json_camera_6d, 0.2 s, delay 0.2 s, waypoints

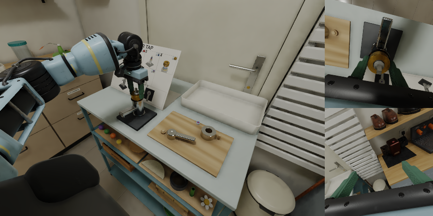R 513 94 -130, 65 -13 75, 68 55 -49, 110. L -113 -63 631, 0 79 61, -79 -38 48, 50. Base. Head 37 38. Camera 464, 0 -79 -61
{"right": {"position": [0.513, 0.094, -0.130], "rotation": [0.348, -0.823, -0.449, 0.677, 0.552, -0.487], "gripper": 0.110}, "left": {"position": [-0.113, -0.063, 0.631], "rotation": [-0.613, 0.485, -0.623, -0.790, -0.377, 0.484], "gripper": 0.050}, "base": [0.000, 0.000, 0.000], "head": [0.650, 0.662]}

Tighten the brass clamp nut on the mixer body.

{"right": {"position": [0.513, 0.094, -0.130], "rotation": [0.350, -0.823, -0.447, 0.676, 0.552, -0.488], "gripper": 0.110}, "left": {"position": [-0.113, -0.063, 0.631], "rotation": [-0.663, 0.456, -0.593, -0.748, -0.413, 0.519], "gripper": 0.064}, "base": [0.000, 0.000, 0.000], "head": [0.650, 0.662]}
